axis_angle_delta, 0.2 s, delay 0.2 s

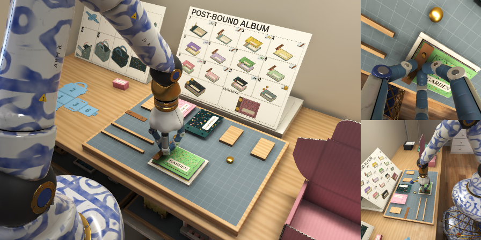R 440 2 63, 1 3 -100, 0 -100 -3, 7, tips 0 -15 147, 7 6 144, -7 6 144. Base. Camera -47 -367 658, 65 43 -63, 55 -83 0

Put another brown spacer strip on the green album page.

position: 0.0 0.0 0.4; rotation: -0.40 -0.72 0.56 0.1; gripper: 0.0; thumb: 0.0 0.6 -0.3; index: -0.1 -0.3 -0.1; middle: 0.2 -0.4 -0.1
